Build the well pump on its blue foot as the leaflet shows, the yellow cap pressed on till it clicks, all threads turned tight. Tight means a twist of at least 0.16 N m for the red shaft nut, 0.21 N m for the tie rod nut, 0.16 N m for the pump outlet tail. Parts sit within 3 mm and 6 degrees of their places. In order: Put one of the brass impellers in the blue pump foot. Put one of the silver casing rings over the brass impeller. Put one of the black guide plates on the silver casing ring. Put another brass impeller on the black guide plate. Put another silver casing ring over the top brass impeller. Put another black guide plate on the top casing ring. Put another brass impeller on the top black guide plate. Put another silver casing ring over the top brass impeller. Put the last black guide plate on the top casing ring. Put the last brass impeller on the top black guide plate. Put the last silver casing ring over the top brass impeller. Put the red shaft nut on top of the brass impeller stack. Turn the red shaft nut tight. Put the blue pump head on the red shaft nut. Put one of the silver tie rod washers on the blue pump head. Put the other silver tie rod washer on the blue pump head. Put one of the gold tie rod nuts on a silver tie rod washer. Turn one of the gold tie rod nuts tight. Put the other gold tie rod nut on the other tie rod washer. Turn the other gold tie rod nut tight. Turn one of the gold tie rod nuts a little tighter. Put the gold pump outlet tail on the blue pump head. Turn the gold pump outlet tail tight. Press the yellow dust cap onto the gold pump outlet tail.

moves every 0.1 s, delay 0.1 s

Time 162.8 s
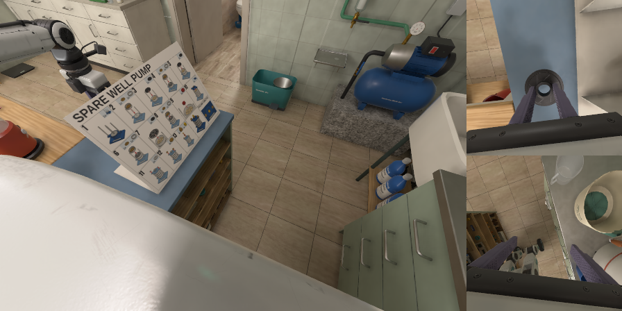C554 R620542258500600500561500421128e625509192 L392615377500600500591500458041e385532304 E523554

B530500501
L501501502499500500500 B541500500
B542500500
B533500500
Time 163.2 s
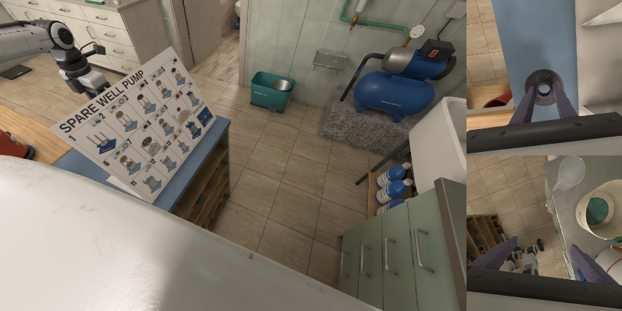C554 R620542259500600500561500421128e626509192 L392615377500600501591500458041e385532303 E523554

B516500500
B503500502
B497500509
B498500517
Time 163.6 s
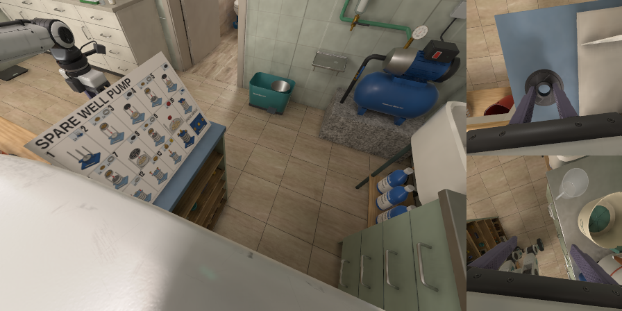C555 R620543259500600499561500421128e625509192 L391615377500600500591500458041e385532303 E523554

B499500525
B500500532
L499500499 B501500539
B501500545
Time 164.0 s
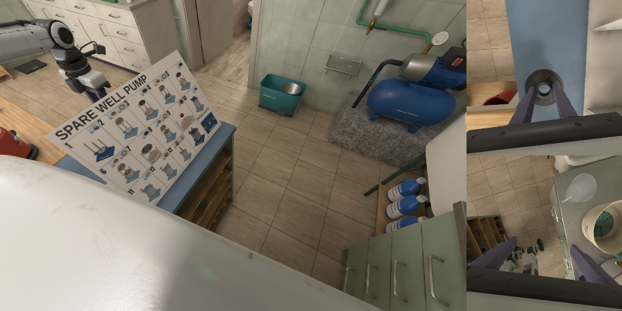C555 R620543259500600500561500421128e625509192 L391615377500600500591500458041e384532303 E523554

R500500501 B500500552
B500500558
R499500500 B500500563
R499500501 L499500500 B500500567
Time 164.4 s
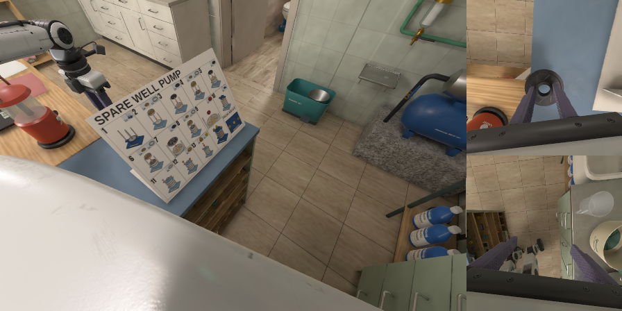C554 R620542259500600500561500421128e625509192 L391615377500600500591500458041e384532303 E523554

B500500571
L499499499500499500500 B500500575
B500500578
L500500500 B500500580
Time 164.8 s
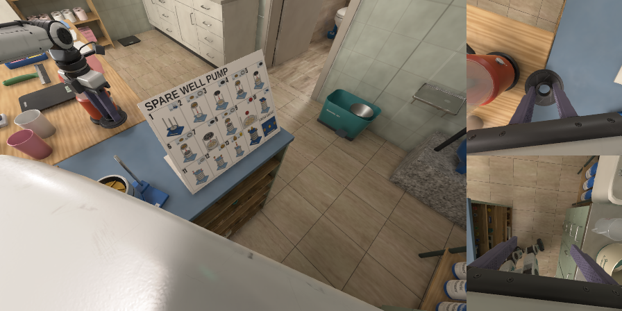C554 R620543259500600499561500421128e625509192 L391615377500600500591500459041e384532303 E523554

B500500581
B500500582
B500500582
B500500582
